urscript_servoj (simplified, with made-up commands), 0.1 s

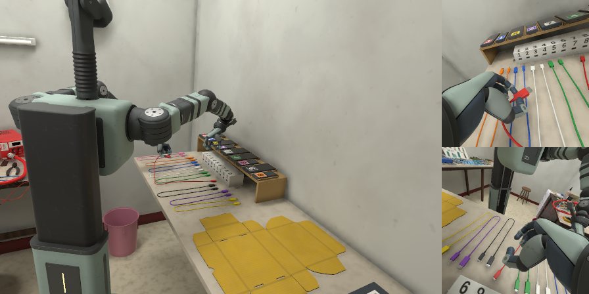R joints 106 26 4 44 -9 -107 -115, 466 -378 167, -46 -21 -86, -44 90 1, 11, tips 14 23 90, 14 56 91, 5 37 62, -9 34 55. L joints 104 -16 14 67 -23 -3 5, 556 -133 73, -26 -43 -86, -87 50 1, 5, tips 16 -27 90, 15 -51 92, 6 -38 53, -8 -36 47. Torso joints 750. Base. Camera -821 -482 647, 94 5 -33, 8 -99 8
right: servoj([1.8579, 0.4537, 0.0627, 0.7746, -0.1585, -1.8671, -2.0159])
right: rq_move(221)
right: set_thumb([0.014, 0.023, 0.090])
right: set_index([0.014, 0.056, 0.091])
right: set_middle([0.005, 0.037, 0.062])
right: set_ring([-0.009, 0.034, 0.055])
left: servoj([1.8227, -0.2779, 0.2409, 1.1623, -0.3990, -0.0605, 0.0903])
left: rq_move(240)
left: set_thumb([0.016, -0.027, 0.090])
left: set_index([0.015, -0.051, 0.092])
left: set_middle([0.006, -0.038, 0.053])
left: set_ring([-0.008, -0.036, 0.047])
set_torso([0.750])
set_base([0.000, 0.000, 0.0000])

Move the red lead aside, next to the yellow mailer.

right: servoj([1.8549, 0.5143, 0.1375, 0.7778, -0.0710, -1.8336, -1.9524])
right: rq_move(220)
right: set_thumb([0.015, 0.023, 0.090])
right: set_middle([0.005, 0.037, 0.063])
left: rq_move(255)
left: set_thumb([0.015, -0.040, 0.083])
left: set_index([0.018, -0.040, 0.085])
set_base([0.000, 0.000, 0.0001])
